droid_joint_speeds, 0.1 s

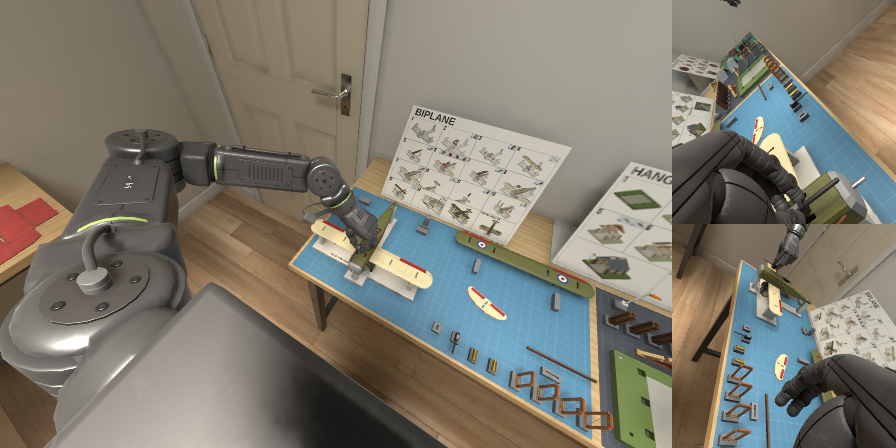R joints 72 114 -81 113 129 -66 -72, 301 -449 1045, 0 0 -100, 50 87 0, 50, tips 13 8 104, 20 70 105, 5 70 105, -8 34 55, -18 33 50. L joints 71 63 -91 115 100 -47 -45, 413 155 934, 1 -2 -100, -7 100 -2, 3, tips 13 -32 104, 21 -46 105, 5 -48 105, -9 -36 47, -18 -35 43. Torso joints 773. Base. Head 32 53. Camera 116 38 1435, 52 32 -79, 52 -85 0

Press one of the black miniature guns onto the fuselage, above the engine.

[0.00, 0.00, 0.00, 0.00, 0.00, 0.00, 0.00, 0.38, 0.000, 0.000, 0.000, 0.000, 0.000, 0.000, 0.000, 0.000, 0.000, 0.000, 0.000, 0.000, 0.000, 0.000, 0.000, -0.03, 0.03, -0.01, 0.01, 0.00, 0.02, -0.04, 1.00, 0.000, 0.000, 0.000, 0.000, 0.000, 0.000, 0.000, 0.000, 0.000, 0.000, 0.000, 0.000, 0.000, 0.000, 0.000, 0.000, 0.000, 0.000, 0.00, 0.00, 0.00]
